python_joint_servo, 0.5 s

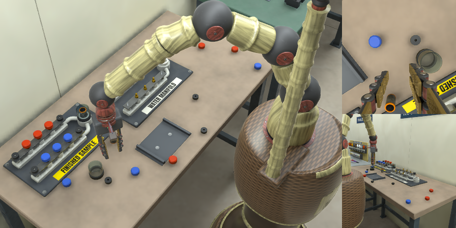R joints -47 26 27 82 0 46 73, 461 459 978, 0 -1 -100, 43 90 -1, 40. Torso joints 282. Base. Camera -358 1042 2297, 44 -48 -76, -74 -67 0
arm.servo_j([-0.819, 0.448, 0.466, 1.428, -0.004, 0.803, 1.266])
arm.gripper.move(0.040)
torso.move(0.282)
base.move(0.000, 0.000, 0.000)

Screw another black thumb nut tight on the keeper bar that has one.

arm.servo_j([-0.921, 0.510, 0.452, 1.366, 0.004, 0.813, 1.039])
